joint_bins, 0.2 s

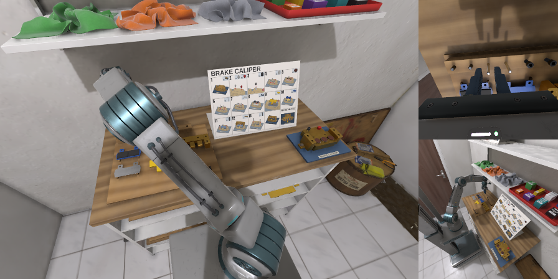R joints -45 46 -31 70 23 70 16, 607 295 83, 0 0 -100, -3 -100 0, 22. Torso joints 462. Base. Head -15 49. Camera -1 130 611, 64 -17 -75, -26 -96 0

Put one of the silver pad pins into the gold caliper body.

128 129 129 131 129 124 127 52 128 128 128 128 128 128
